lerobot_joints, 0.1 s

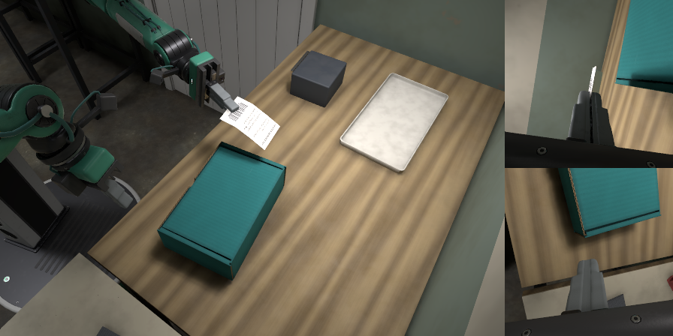R joints 74 36 -101 115 48 -72 7, 534 -104 967, 36 5 -93, 93 -16 34, 0. L joints 3 31 -27 102 25 -9 -82, 619 178 948, 87 -47 -16, -18 1 -98, 0. Torso joints 785. Base. Camera 855 -338 1502, -21 56 -81, 94 34 -1
{"right_j1.pos": 74.2, "right_j2.pos": 36.2, "right_j3.pos": -101.1, "right_j4.pos": 115.2, "right_j5.pos": 47.8, "right_j6.pos": -72.4, "right_j7.pos": 6.6, "right_grip.pos": 0, "left_j1.pos": 3.5, "left_j2.pos": 31.2, "left_j3.pos": -27.2, "left_j4.pos": 102.2, "left_j5.pos": 25.0, "left_j6.pos": -9.3, "left_j7.pos": -81.5, "left_grip.pos": 0, "t1.pos": 784.9, "forward.pos": 0.0, "left.pos": 0.0, "turn_left.pos": 0.0}

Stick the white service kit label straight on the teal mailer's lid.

{"right_j1.pos": 74.6, "right_j2.pos": 33.6, "right_j3.pos": -99.9, "right_j4.pos": 108.3, "right_j5.pos": 53.0, "right_j6.pos": -69.3, "right_j7.pos": 1.7, "right_grip.pos": 0, "left_j1.pos": 2.3, "left_j2.pos": 22.2, "left_j3.pos": -26.0, "left_j4.pos": 102.1, "left_j5.pos": 18.9, "left_j6.pos": -12.9, "left_j7.pos": -83.8, "left_grip.pos": 0, "t1.pos": 784.8, "forward.pos": -0.1, "left.pos": -0.2, "turn_left.pos": 0.0}
